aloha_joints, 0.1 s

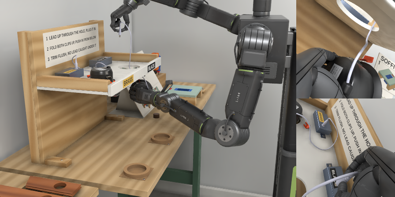R joints 110 17 -88 70 93 -67 15, 615 12 430, 6 -3 -100, 76 65 3, 1, tips 15 28 91, 15 47 92, 5 37 56, -8 35 50, -18 34 45. L joints 6 14 -29 107 18 -15 75, 527 -13 177, 35 -93 -14, -93 -32 -17, 77, tips 12 2 104, 18 -89 103, 3 -85 105, -11 -82 102, -23 -83 88. Torso joints 844. Base. Camera 106 1460 588, 25 -93 -28, -97 -26 -1
[0.104, 0.243, -0.507, 1.862, 0.311, -0.258, 1.309, 0.95, 0.012, 0.002, 0.104, 0.018, -0.089, 0.103, 0.003, -0.085, 0.105, -0.011, -0.082, 0.102, -0.023, -0.083, 0.088, 1.921, 0.291, -1.533, 1.218, 1.619, -1.174, 0.257, 0.02, 0.015, 0.028, 0.091, 0.015, 0.047, 0.092, 0.005, 0.037, 0.056, -0.008, 0.035, 0.050, -0.018, 0.034, 0.045, 0.844, 0.000, 0.000, 0.000]

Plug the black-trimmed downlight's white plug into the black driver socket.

[0.102, 0.239, -0.506, 1.863, 0.308, -0.255, 1.309, 0.76, 0.015, -0.032, 0.103, 0.017, -0.071, 0.108, 0.004, -0.069, 0.105, -0.011, -0.081, 0.102, -0.023, -0.083, 0.088, 1.937, 0.216, -1.600, 1.040, 1.570, -1.167, 0.412, 0.00, 0.015, 0.034, 0.088, 0.016, 0.042, 0.088, 0.005, 0.037, 0.054, -0.009, 0.035, 0.048, -0.018, 0.034, 0.044, 0.843, 0.000, 0.000, 0.000]
